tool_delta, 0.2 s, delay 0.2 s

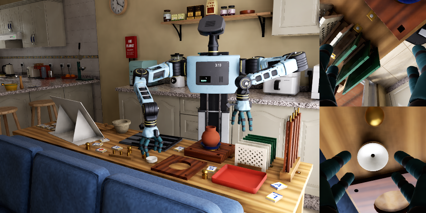R -56 504 1328, 0 100 1, 77 -1 64, 60, tips 19 -38 132, 19 38 131, -19 38 131, -19 -38 131. L 411 391 1370, 0 100 0, -17 0 99, 112, tips 19 64 131, 19 -64 131, -19 -64 132, -19 64 132. Base. Camera 556, -1 20 98, 100 2 0

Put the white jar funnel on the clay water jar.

R499500535501500501501t500500500i500500501m500500500r500499500 L500500500500500500499i500499500m500500500r500500500
